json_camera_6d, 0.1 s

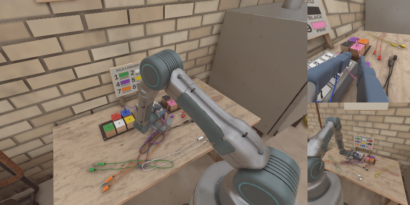R 64 53 959, 49 -25 83, 75 61 -26, 22. Base. Camera 760, -3 -77 -64
{"arm": {"position": [0.064, 0.053, 0.959], "rotation": [0.446, -0.751, -0.486, 0.748, 0.611, -0.259], "gripper": 0.022}, "base": [0.000, 0.000, 0.000]}

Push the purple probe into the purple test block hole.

{"arm": {"position": [0.069, 0.063, 0.963], "rotation": [0.256, -0.878, -0.404, 0.859, 0.398, -0.321], "gripper": 0.022}, "base": [0.000, 0.000, 0.000]}
